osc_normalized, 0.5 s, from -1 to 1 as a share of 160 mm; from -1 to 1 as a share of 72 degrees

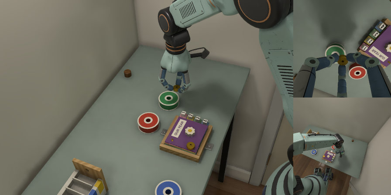R 282 -343 100, 0 0 -100, 33 94 0, 20, tips 0 -17 146, 16 10 146, -16 9 147. Base. Camera 283 425 816, 9 -70 -70, -100 -5 -8

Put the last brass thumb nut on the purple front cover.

[0.062, 0.638, -0.002, -0.003, -0.001, 0.501, 0.93, 0.000, 0.000, 0.000, 0.000, 0.000, 0.000, 0.000, 0.000, 0.000, 0.000, 0.000, 0.000]
